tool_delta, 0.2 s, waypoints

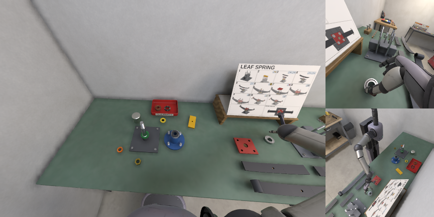R 659 555 297, 16 85 51, 95 1 -31, 44, tips 13 1 105, 13 78 105, 5 36 62, -8 33 55. Base. Head 4 49. Camera 646, 0 75 66, 100 0 0

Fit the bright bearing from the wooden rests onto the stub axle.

R499503502500500500501t500500500i500500500m500500500r500500500 B500501500
